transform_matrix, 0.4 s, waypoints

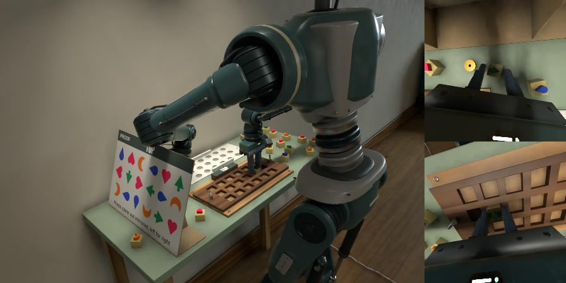R 316 -69 38, -1 0 -100, 2 100 0, 28. L 448 219 35, -6 45 -89, 94 -28 -21, 42. Base. Camera -374 764 628, 68 -62 -40, -70 -71 -9
right matrix: -1.000 0.017 -0.006 0.316 0.017 1.000 0.000 -0.069 0.006 0.000 -1.000 0.038; gripper: 0.028
left matrix: 0.338 0.939 -0.062 0.448 0.850 -0.276 0.450 0.219 0.405 -0.205 -0.891 0.035; gripper: 0.042
base: 0.000 0.000 0.000

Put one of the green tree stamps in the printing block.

right matrix: -1.000 0.017 -0.013 0.316 0.017 1.000 0.002 -0.069 0.013 0.002 -1.000 0.036; gripper: 0.026
left matrix: 0.338 0.939 -0.062 0.448 0.850 -0.276 0.449 0.220 0.405 -0.204 -0.891 0.033
